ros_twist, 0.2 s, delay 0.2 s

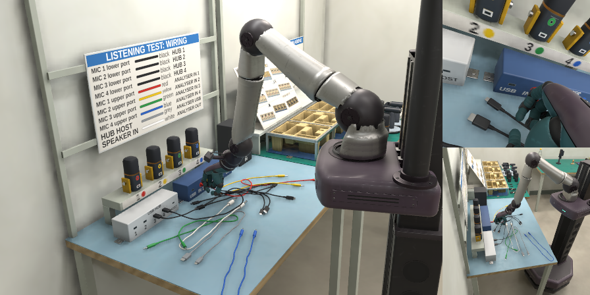R 528 -207 35, 11 14 -98, 77 -64 0, 4, tips 17 33 106, 18 61 107, 6 44 75, -10 40 66, -21 40 59. Base. Camera 93 1106 729, 27 -90 -35, -96 -27 -4

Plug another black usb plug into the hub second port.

twist: {linear: {x: 0.013, y: 0.024, z: -0.072}, angular: {x: 0.00, y: 0.02, z: -0.26}}
gripper: {position: 0.005}
thumb: {thumb_x: 0.000, thumb_y: 0.000, thumb_z: 0.000}
index: {index_x: 0.000, index_y: 0.000, index_z: 0.000}
middle: {middle_x: 0.000, middle_y: 0.000, middle_z: 0.000}
ring: {ring_x: 0.000, ring_y: 0.000, ring_z: 0.000}
little: {little_x: 0.000, little_y: 0.000, little_z: 0.000}
cmd_vel: {linear: {x: 0.000, y: 0.000}, angular: {z: 0.00}}
